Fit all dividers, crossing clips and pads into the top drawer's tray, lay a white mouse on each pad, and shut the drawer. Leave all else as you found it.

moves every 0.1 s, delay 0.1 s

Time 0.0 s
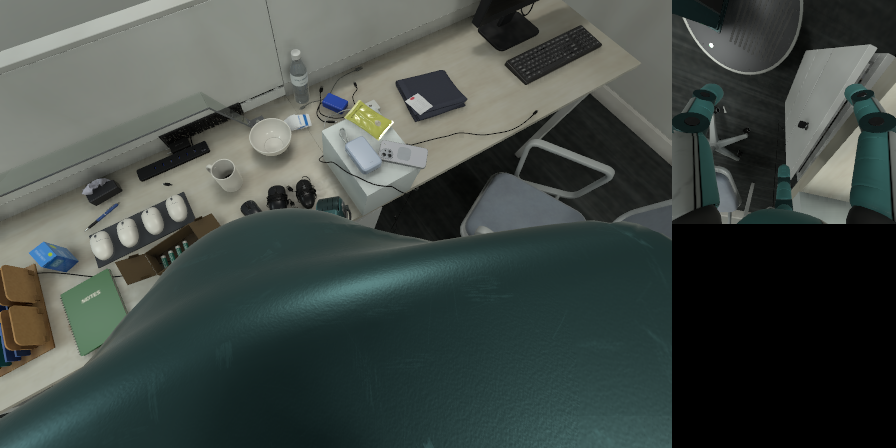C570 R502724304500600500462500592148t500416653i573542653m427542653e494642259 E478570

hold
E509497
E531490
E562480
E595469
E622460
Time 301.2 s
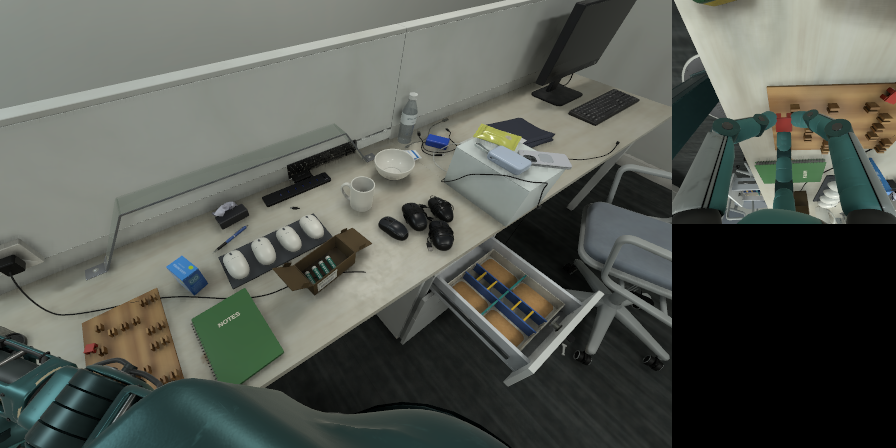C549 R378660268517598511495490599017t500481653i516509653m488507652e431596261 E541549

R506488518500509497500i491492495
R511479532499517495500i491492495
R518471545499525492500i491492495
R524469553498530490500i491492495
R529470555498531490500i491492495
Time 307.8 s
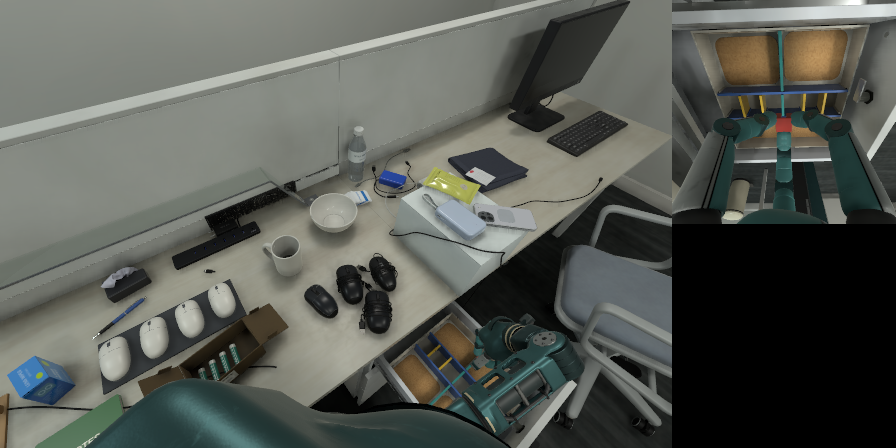C549 R590692303493600494507495400017t500481653i516509653m488507652e537641256 E541549

Rt501508496i492491495
Ri492491495
Rt501508497i492491495
Rt501508497i492491495
Rt501508497i492491495
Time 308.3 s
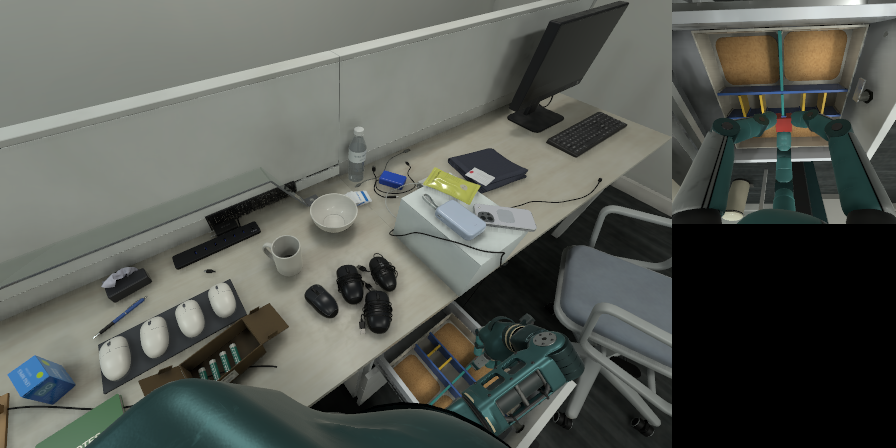C549 R590692303493600495507495400017t500481653i516509653m488507652e538641256 E541549

Rt501508497i492491495
Rt501508497i492491495
Rt501508497i492491495
R500505500i492491495
R500515501i492491495
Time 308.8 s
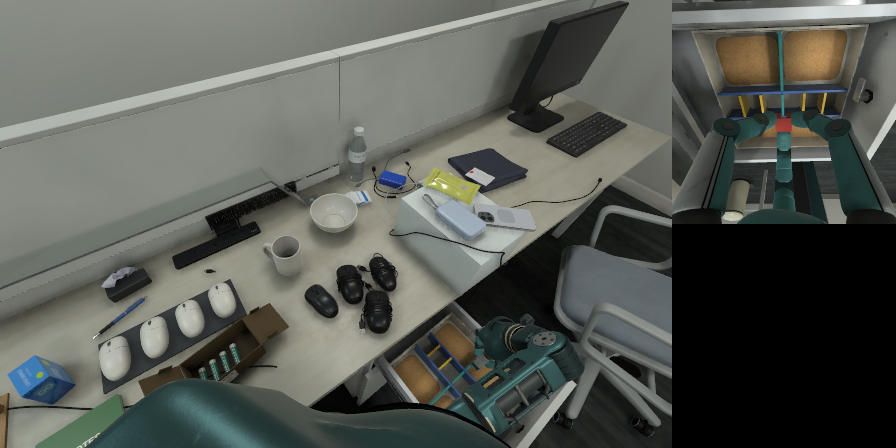C549 R590692303493600495507495400017t500481653i516509653m488507652e538642257 E541549

R499526501i492491495
R499534502500499500500i492491495
R499535501i492491495
R500528501i492491495
R500519500i492491495
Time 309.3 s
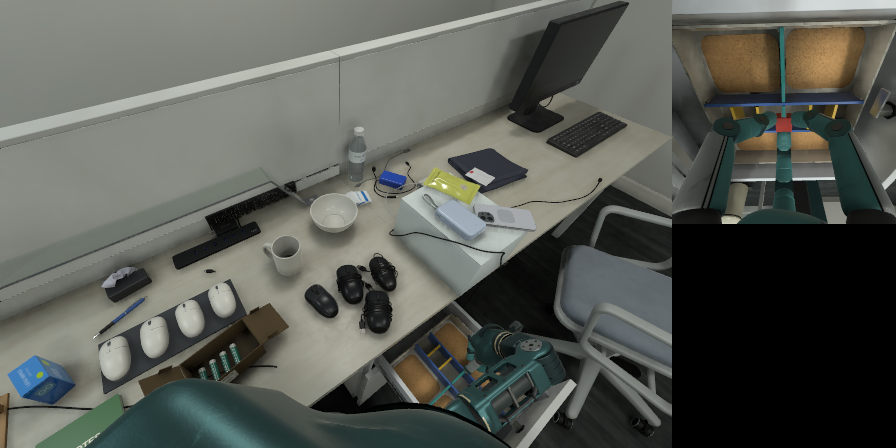C549 R590706304493600494508495400017t500481653i516509653m488507652e538641257 E541549

R500512500i492491495
R500507500i492491495
R500503500i492491495
Ri492491495
Ri492491495
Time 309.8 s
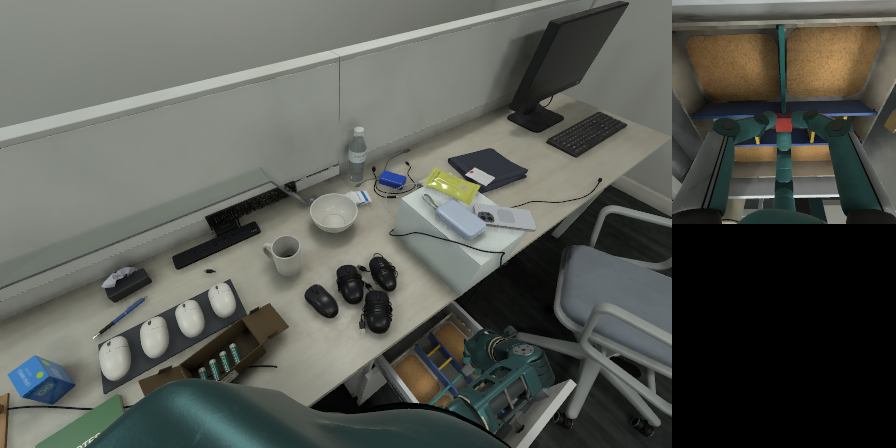C549 R590712304493600495508495400017t500481653i516509653m488507652e539641257 E541549

Ri492491495
R501501500498500503500i492491495
R502504501495499508500i492491495
R502504502494499508500i492491495
R501504501497499504500i492491495
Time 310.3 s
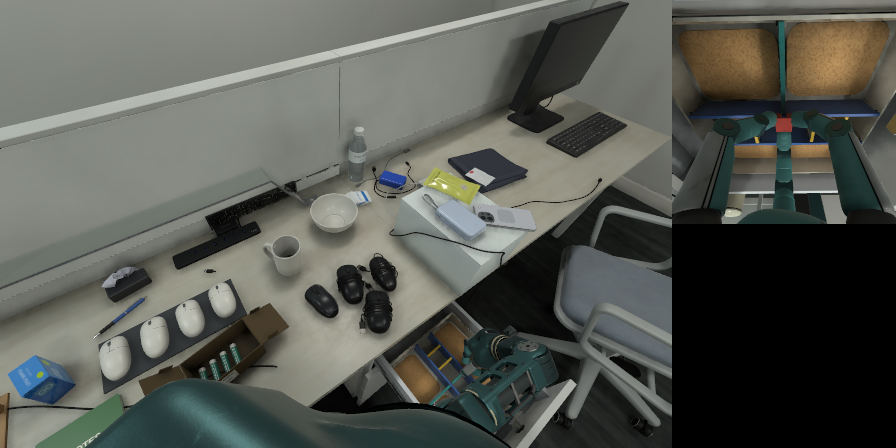C549 R590713304486599490509491401017t500481653i516509653m488507652e543639260 E541549

R499504500i492491495
R499503500500500500500i492491495
Ri492491495
R501501499i492491495
Rt501508496i492491495
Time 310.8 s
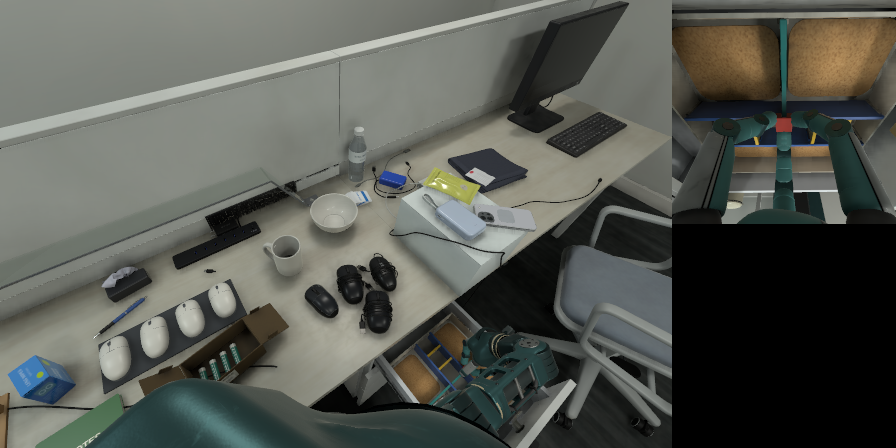C549 R590715304484598488510490401017t500481653i516509653m488507652e546636262 E541549

Rt501508496i492491495
R499500500i492491495
R498500499t501508497i492491495
R498501499t501508497i492491495m505498497
Rt501508497i492491495
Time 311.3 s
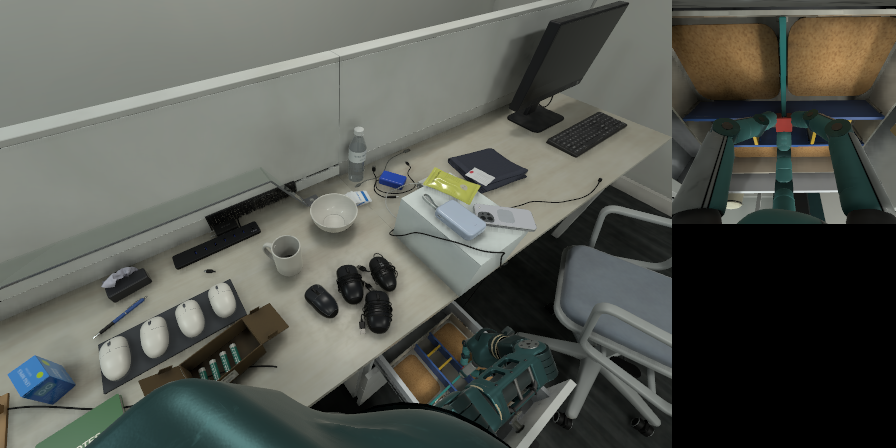C549 R589715304484598488510490401017t500481653i516509653m488507652e546637262 E541549

Rt501508497i492491495
R500500500t501508497i492491495m504498498
Rt500504498i496495497m502499499
Rt500500499i499500500m500500501
Rt500499500i501500500m499500500
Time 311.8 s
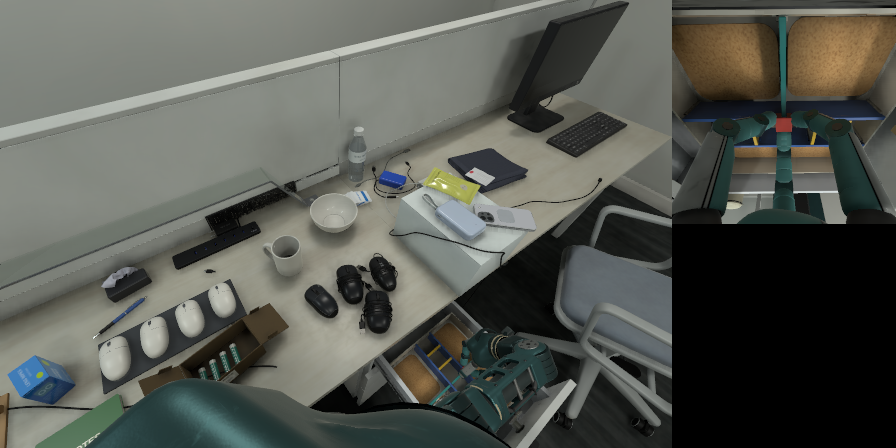C549 R589715304484598488510490401019t500481653i516509653m487507652e546637262 E541549

Rt500499500i501501500m499501500
Rt500498500i502501500m498501499
Rt500497500i502501500m497502500
Rt500496499i504502499m494503500
Rt500498500i503502500
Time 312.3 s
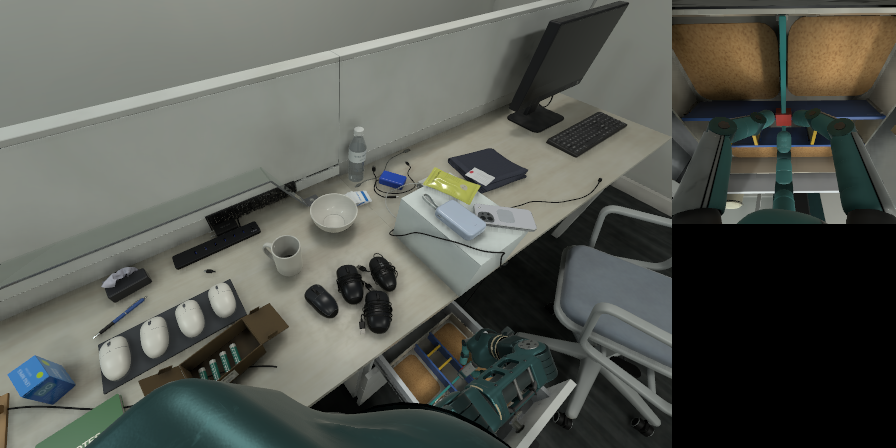C549 R589715304484598488510490401024t500477653i518511653m485509652e546637262 E541549

Ri502501500
Rm498501500
hold
hold
R500499500503500497500
R500498500505500493500
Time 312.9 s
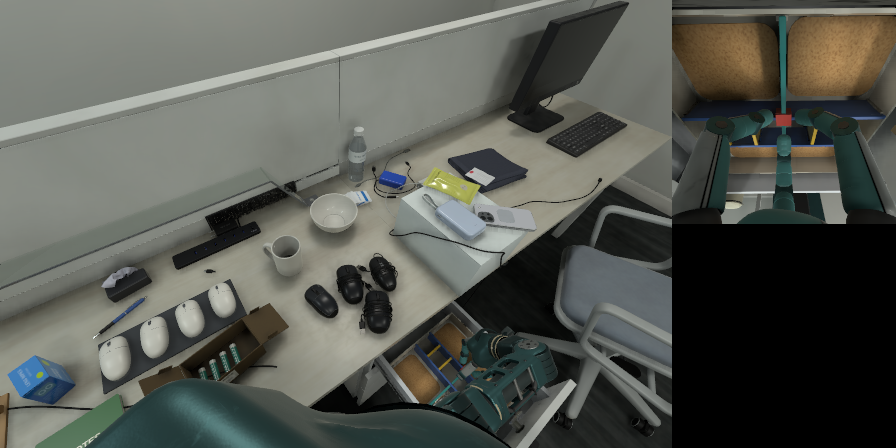C549 R589715304486598490509491401031t500476653i521512653m480511652e544638261 E541549

R502498501507500490500
R505497503508499489500
R509498506506499493500
R511501508502500497500
R509503506
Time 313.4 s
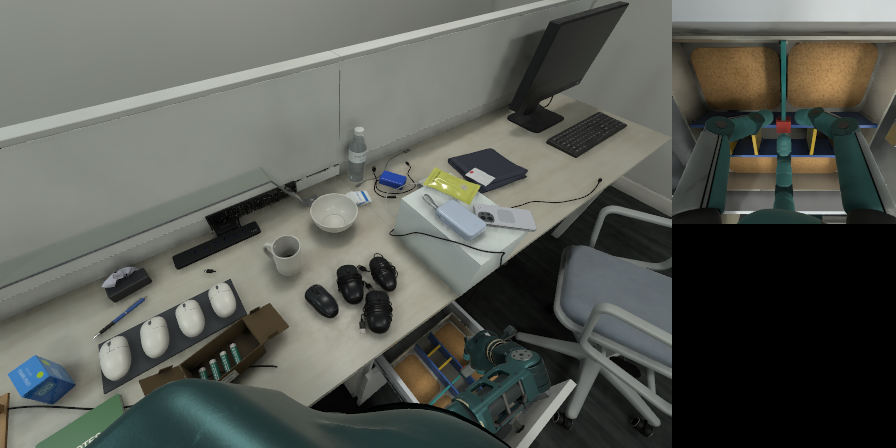C549 R593714306500600500510500400031t500476653i521512653m480511652e538641257 E541549

R504504503
hold
Rm499500501
hold
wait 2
R500496499m499501501
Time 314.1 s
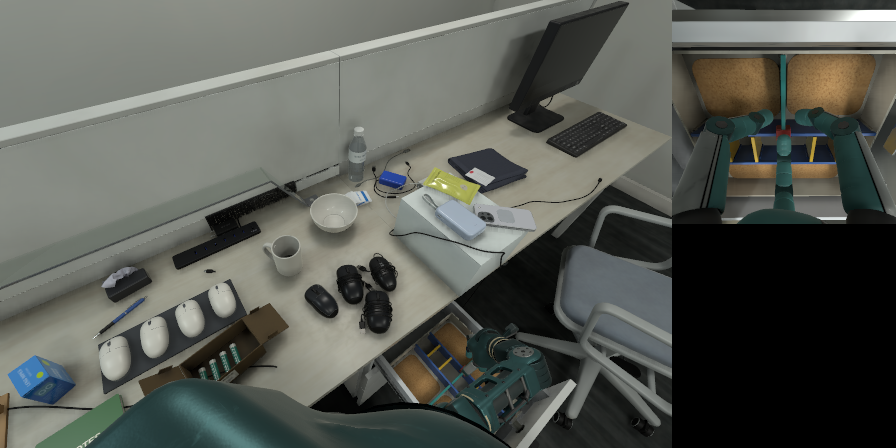C549 R594715307500600500509500400030t500476653i521512653m480511652e541640258 E541549

R500489500
R500480500
R500473500
R500474500
R500479500
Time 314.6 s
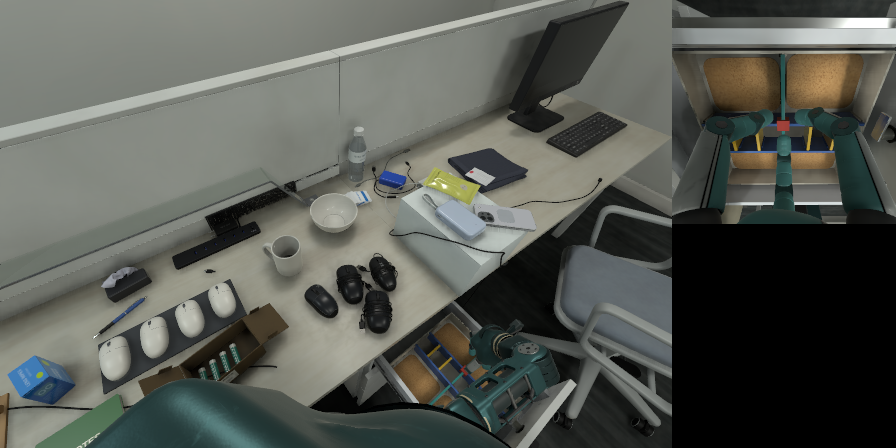C549 R594705307500600500509500400031t500476653i521512653m479512653e539641257 E541549

R500489500
R500496500
hold
hold
hold
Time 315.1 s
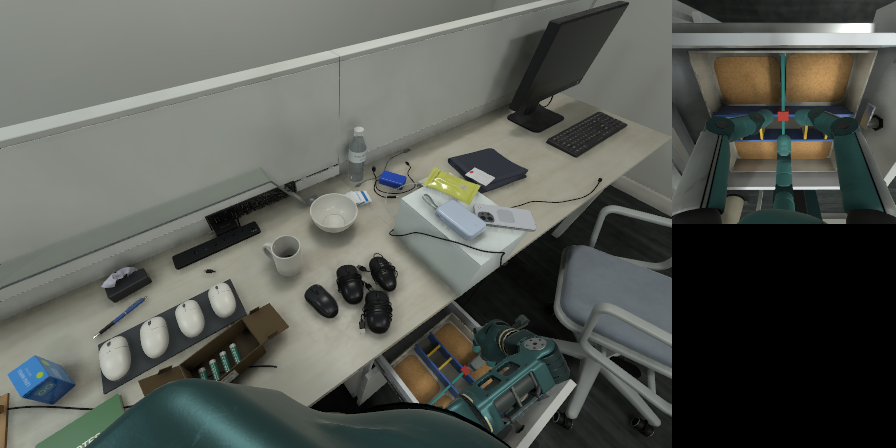C549 R594701307500600500509500400031t500476653i521512653m479512653e538641257 E541549

B496500499
B489500497
B480500494
B472500491
B464500489
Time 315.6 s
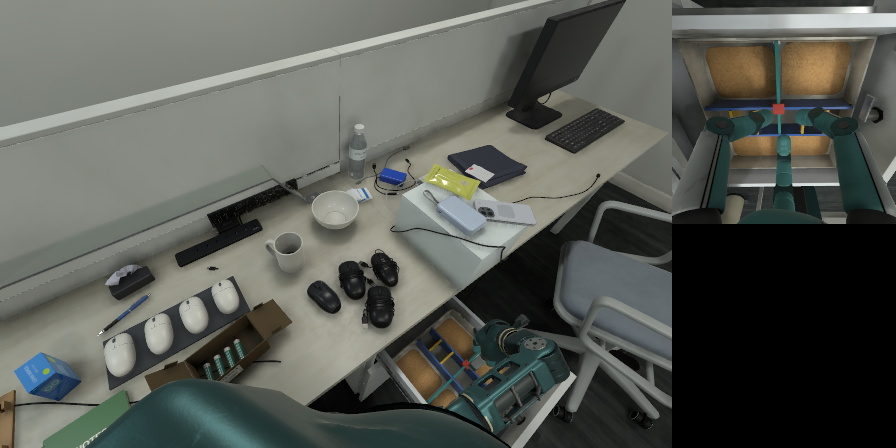C549 R594701307500600499509499400031t500476653i521512653m479512653e539641258 E541549

B457501487
B450501485
B445501485
B440501484
B436501482
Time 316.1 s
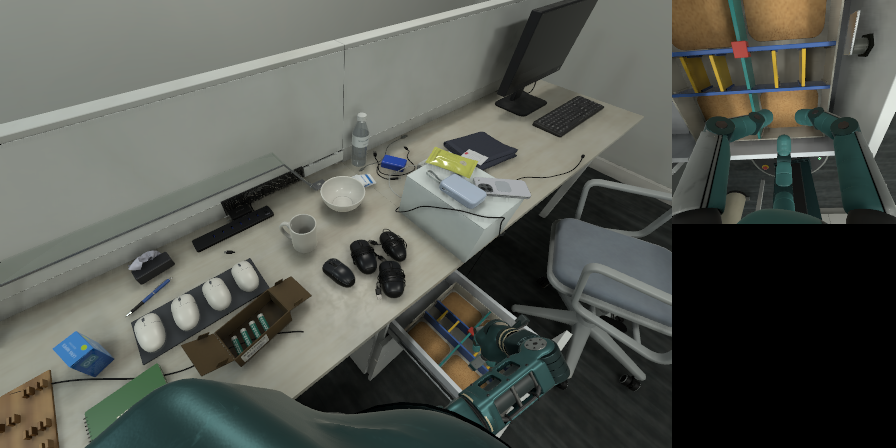C549 R594701307500600499509500400031t500476653i521512653m479512653e540641260 E541549

B432501481
B431501480
R500500499 B430501480
B429501480
B429501479
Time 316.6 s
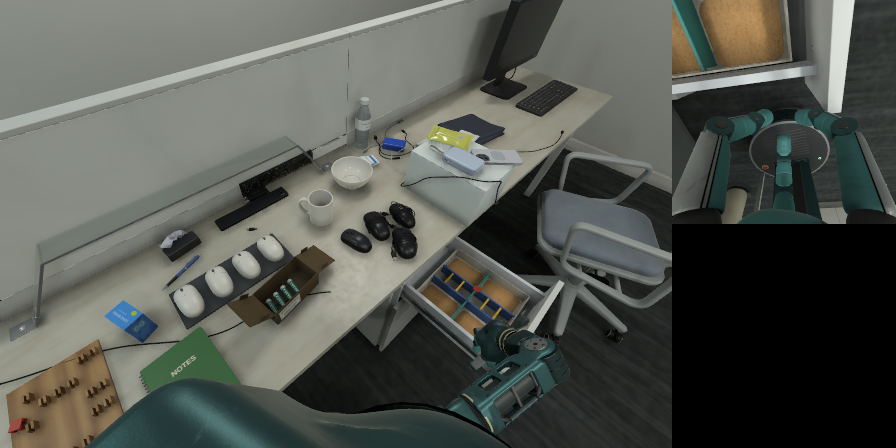C549 R594701307500600500509500400031t500476653i521512653m479512653e541641260 E541549

B431501479
B434501481
R500500501 B438501482
B442501483
B448501485
